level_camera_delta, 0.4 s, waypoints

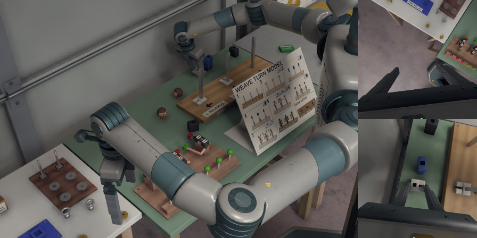R 24 1330 1896, 24 94 25, 72 0 -70, 49. L -186 977 843, 0 100 0, 17 0 99, 128. Base. Camera 1357, -3 65 76, 100 5 0

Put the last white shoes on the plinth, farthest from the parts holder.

R527374502500483500491 L500500500500500500500 B500500500
